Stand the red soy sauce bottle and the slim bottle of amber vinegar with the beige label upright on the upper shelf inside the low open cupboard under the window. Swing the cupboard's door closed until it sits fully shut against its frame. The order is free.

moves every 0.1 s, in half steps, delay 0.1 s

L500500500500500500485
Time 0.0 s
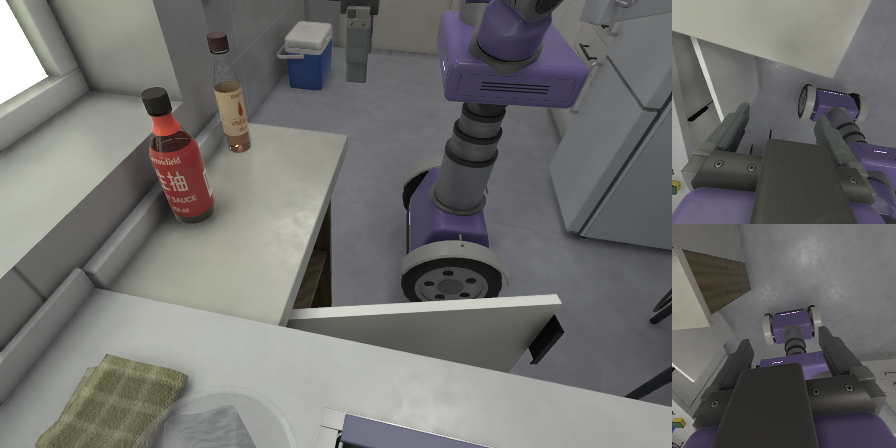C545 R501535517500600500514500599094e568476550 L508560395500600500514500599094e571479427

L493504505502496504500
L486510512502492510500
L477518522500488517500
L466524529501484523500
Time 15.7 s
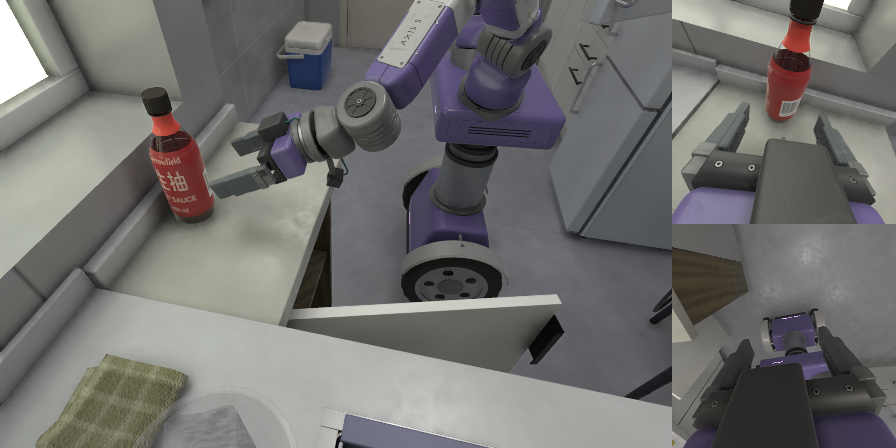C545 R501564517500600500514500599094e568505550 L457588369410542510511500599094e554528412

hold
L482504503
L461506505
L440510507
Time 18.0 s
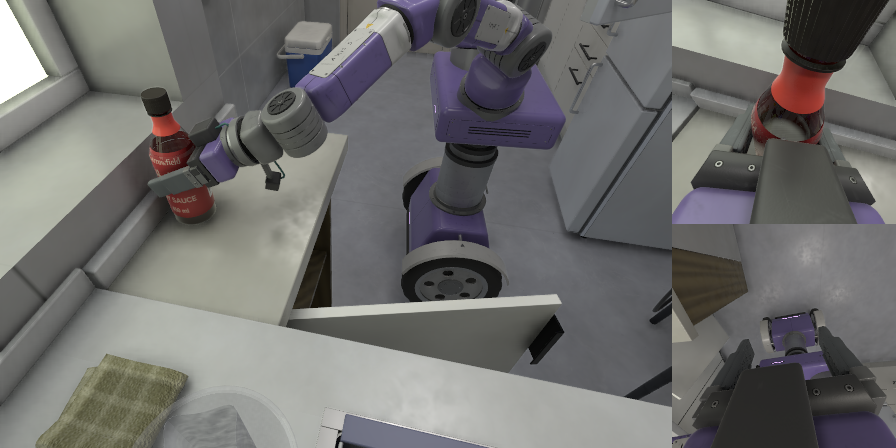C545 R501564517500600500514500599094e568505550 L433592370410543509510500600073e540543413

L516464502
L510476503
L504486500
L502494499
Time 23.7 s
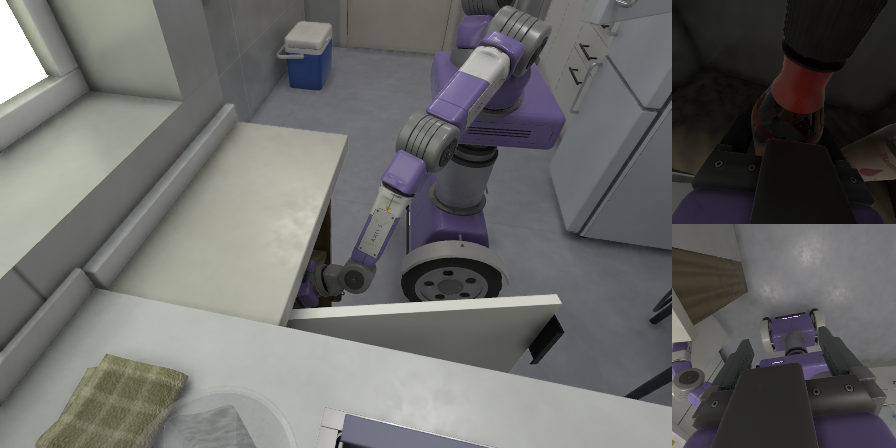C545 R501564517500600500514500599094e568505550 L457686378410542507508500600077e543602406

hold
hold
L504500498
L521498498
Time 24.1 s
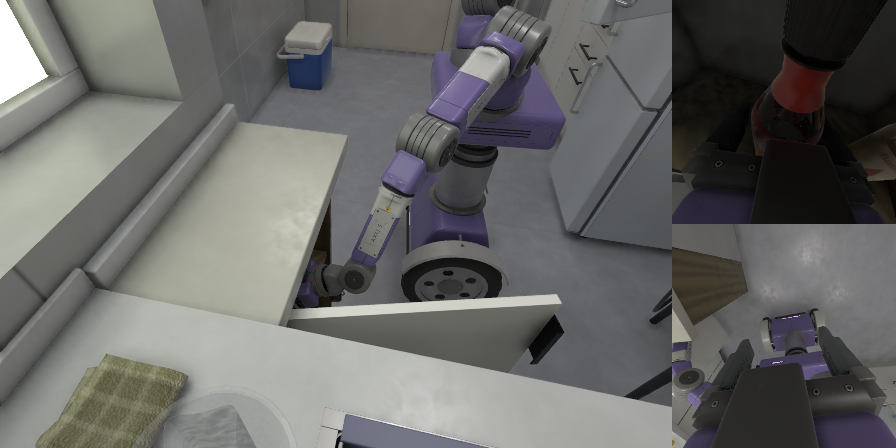C545 R501564517500600500514500599094e568505550 L458686378410542507508500600094e543602406

L543492495
L571486493e525450462
L589480490
L589464479498500496500
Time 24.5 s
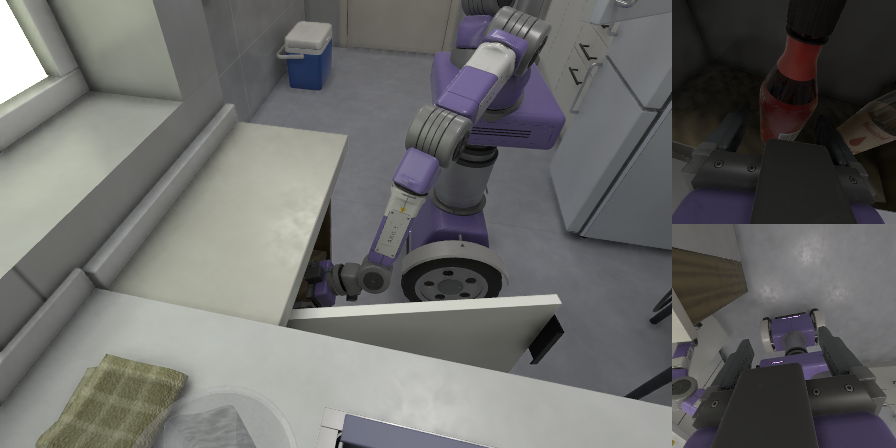C545 R501564517500600500514500599094e568505550 L472683377410542507508500600094e548592399

L580446470495502493460
L566432460494504490460
L557424455492502486460
L552420453492502486500
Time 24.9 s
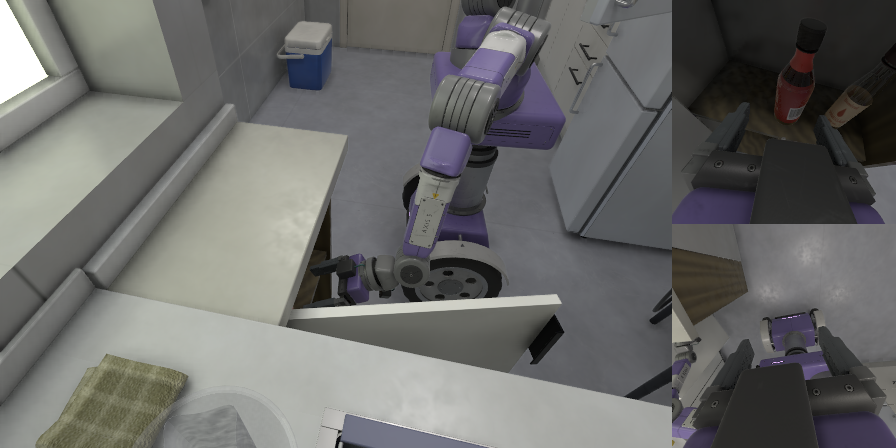C545 R501564517500600500514500599094e568505550 L487669369413549506509504600094e552572394

L550420454492502486500
L550420452492502486500
L550420454493502488500
L551420456492502486460
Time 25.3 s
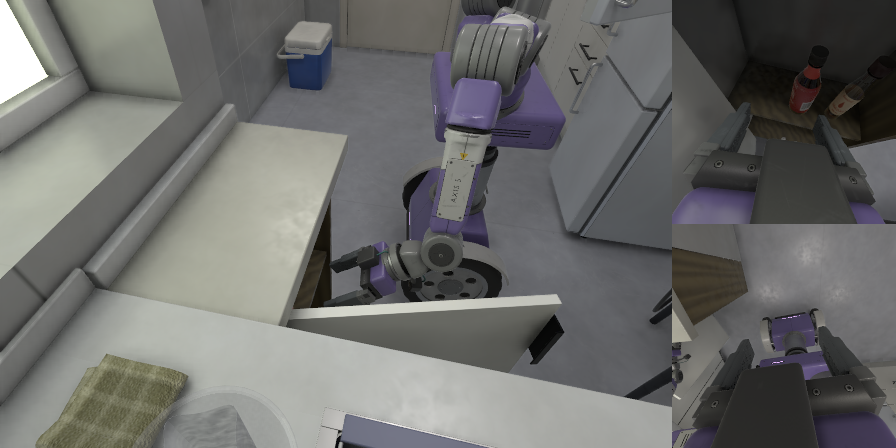C545 R501564517500600500514500599094e568505550 L499652359419558504511509599077e557554395

L554420457490502485460
L555420460490502485460
L559420463489502483460
L560420467488500481460
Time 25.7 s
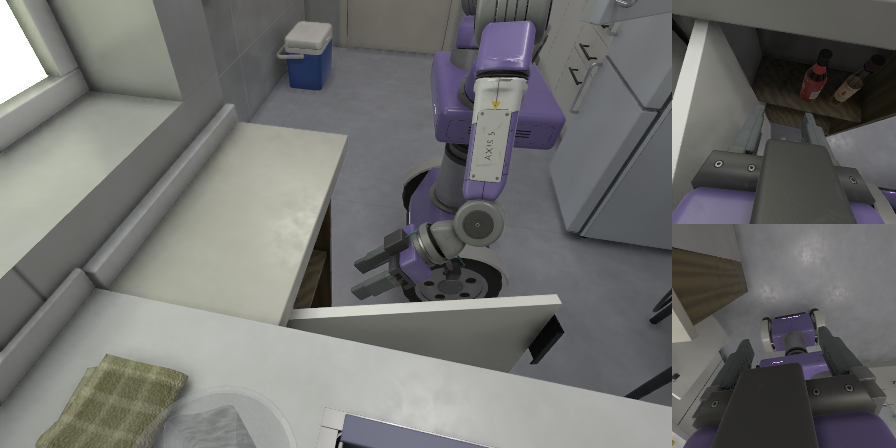C545 R501564517500600500514500599094e568505550 L512634350427568499513515598041e562538400

L561420469488500481460
L564424467488500481500
L569430461488500481500
L576448452489500483500
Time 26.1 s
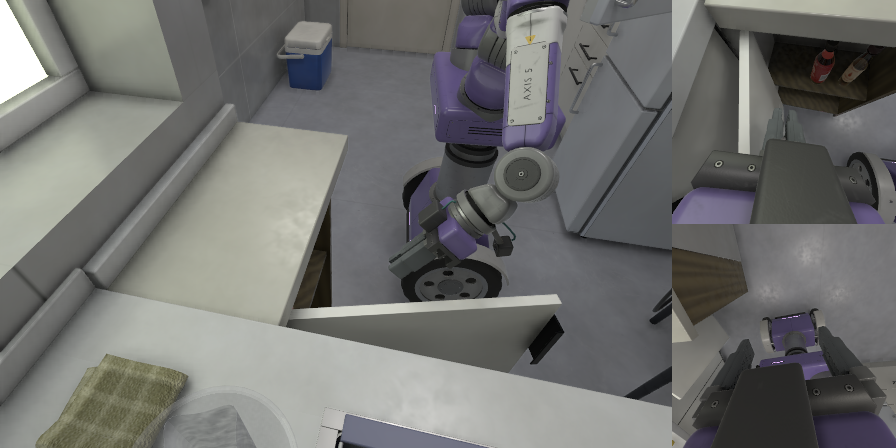C545 R501564517500600500514500599094e568505550 L526617343437577492516522596000e567525406

L580470442490500485500
L581496433491498489500
L575514431494498491500
L559530433496500495500
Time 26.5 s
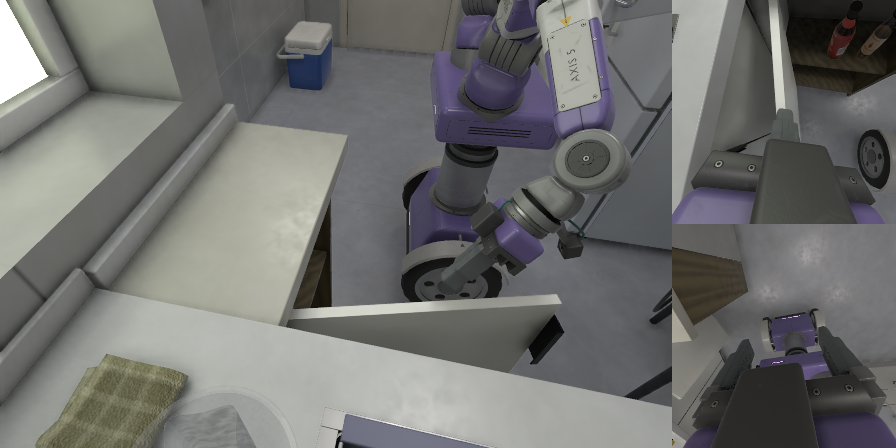C545 R501564517500600500514500599094e568505550 L544615329445582487517526595000e571529402

L539542441496500495500
L509552459
L482556477
L473548487
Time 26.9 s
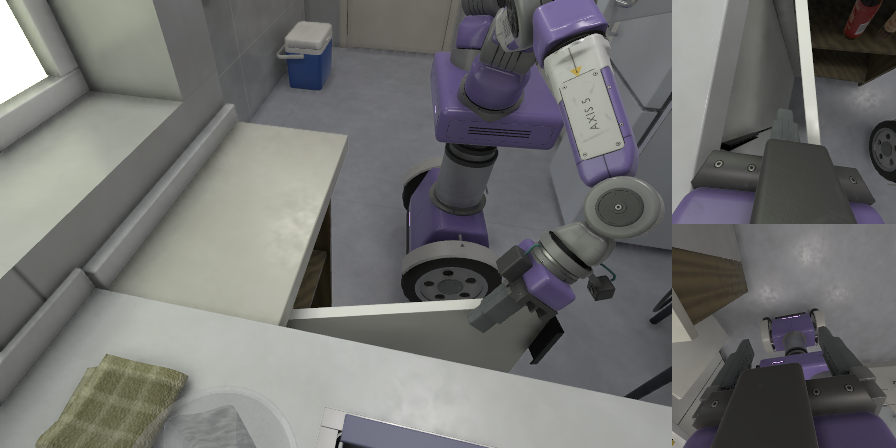C545 R501564517500600500514500599094e568505550 L547625320447583486518527595000e570541394

L478534494
L488518498
hold
hold
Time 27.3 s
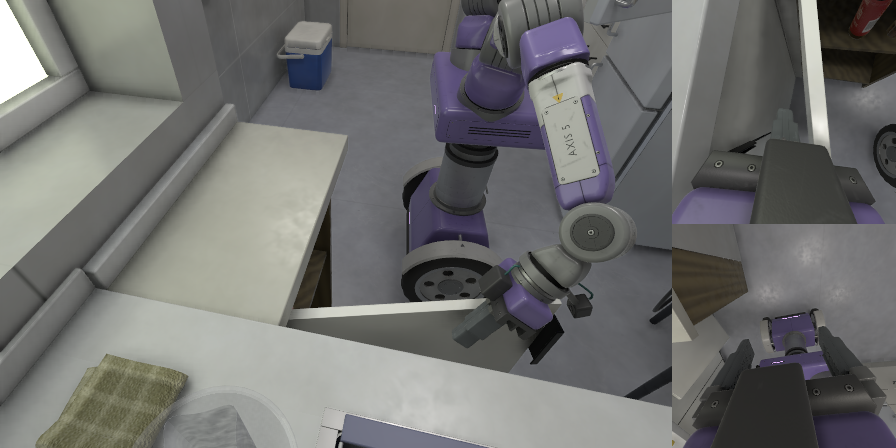C545 R501564517500600500514500599094e568505550 L544630319447583486518528594000e569545393

hold
L498502522502502499500
L497502546504502500500
L497502568504504500500e505452522
L493506585509506501500e503452524
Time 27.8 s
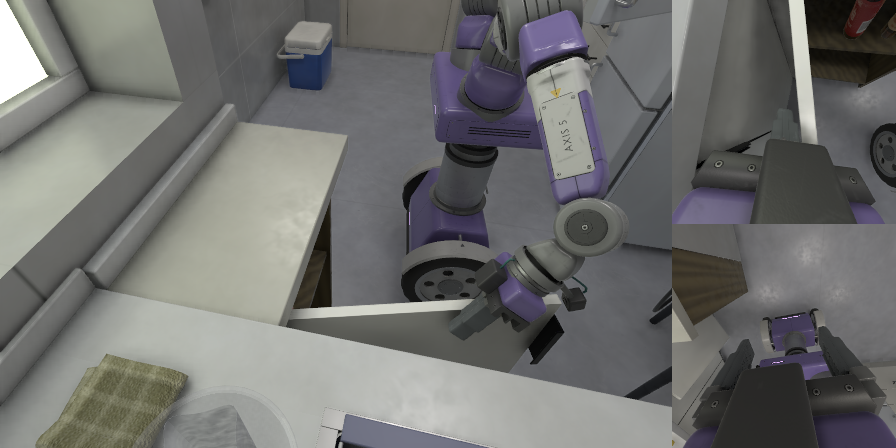C545 R501564517500600500514500599094e568505550 L544630325446583487518526595000e569539396

L490512593512508502500
L487512590512508502500
L481510585512508502500
L474508584512508504500
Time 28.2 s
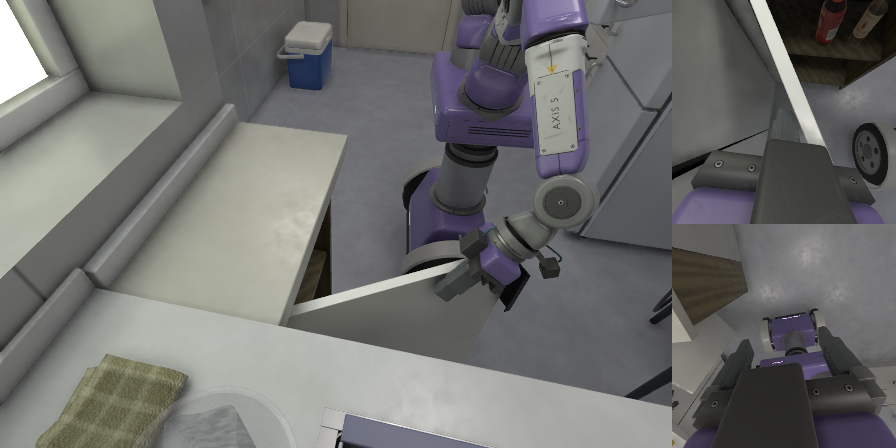C545 R501564517500600500514500599094e568505550 L541632345445583497523519595000e568531401

L467508584512506504500
L461510585512506504500
L454508579511506506500
L453508571511506506500
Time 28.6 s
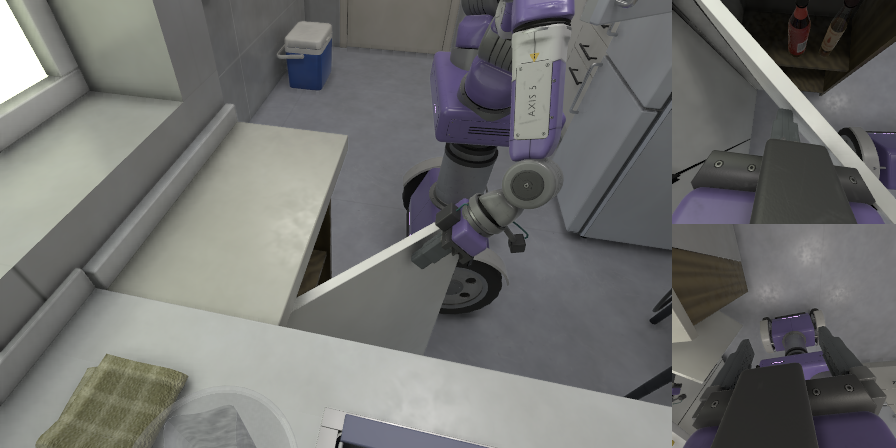C545 R501564517500600500514500599094e568505550 L533634363442581507528511595000e567527405

L452508563510506504500
L449508560509504505500
L448508553509502505500
L450508546509502505500
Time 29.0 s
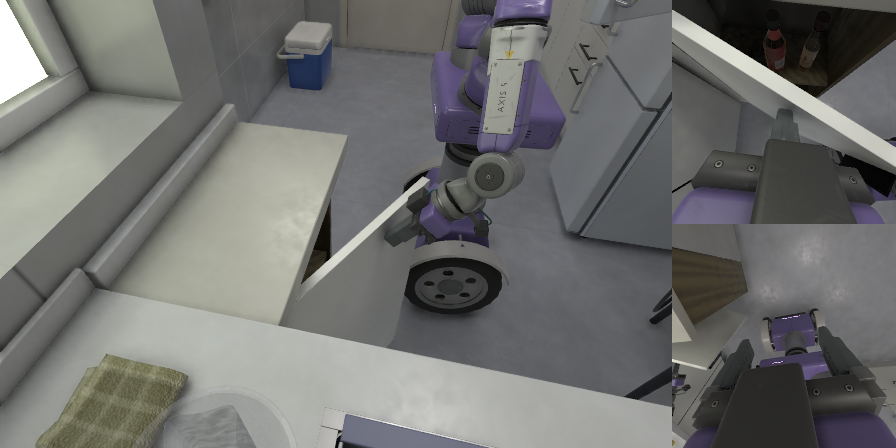C545 R501564517500600500514500599094e568505550 L521636377439578515530506595000e563526407

L451506539507502506500
L454506536505502507500
L456504531504502505500
L457504526506502504500
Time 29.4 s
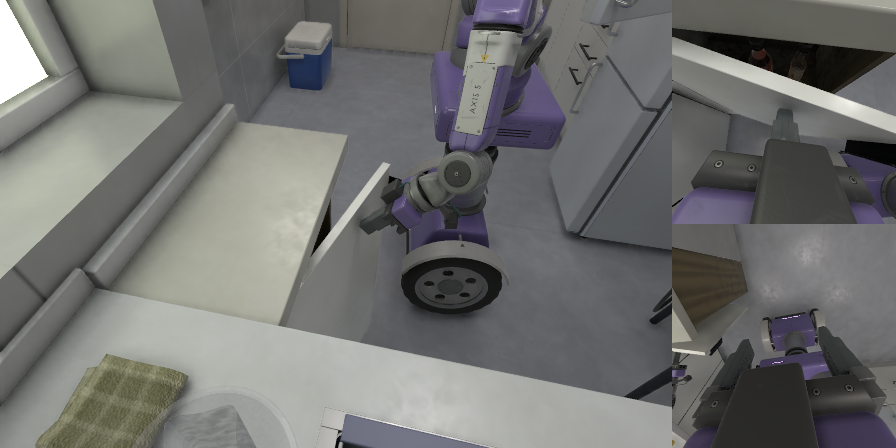C545 R501564517500600500514500599094e568505550 L511637386436574519532503595000e560528408

L461504522506502504500
L464504519504500505500
L469504515502500504500
L475502512
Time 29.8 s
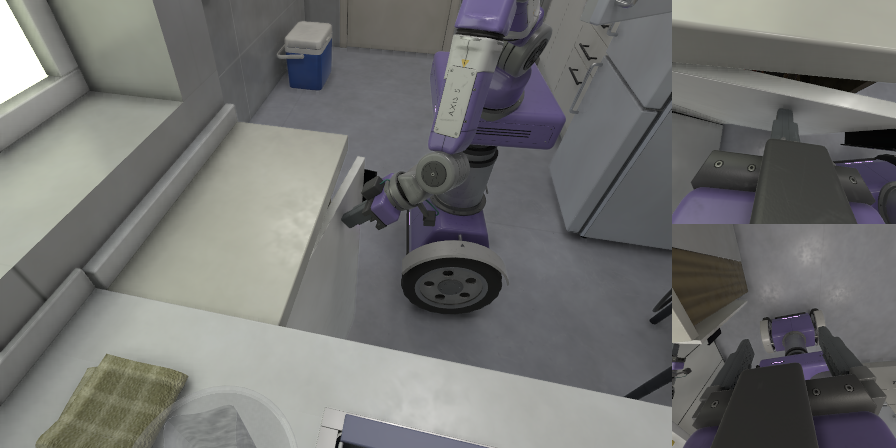C545 R501564517500600500514500599094e568505550 L502638390434572522532501595000e557530408

L478500509501500502500
L481500508
L483502507
L483502507503500501500
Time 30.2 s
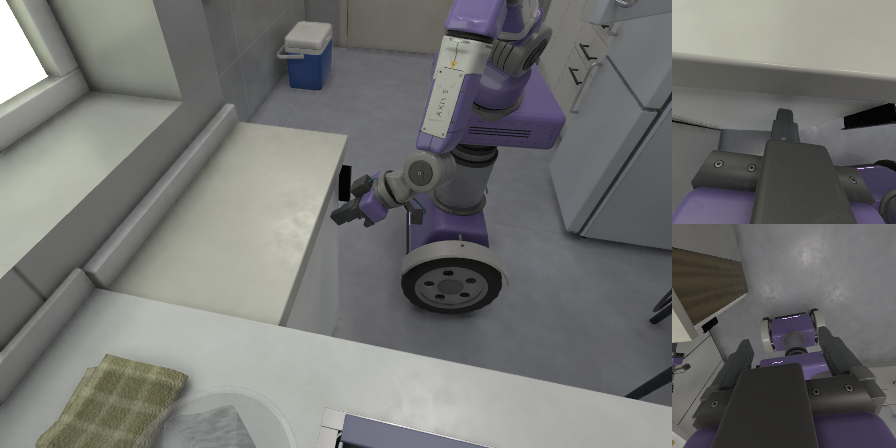C545 R501564517500600500514500599094e568505550 L498639392433571523532500595000e555531409

L483500507
L484500504500500500500
L491500504
L494500502
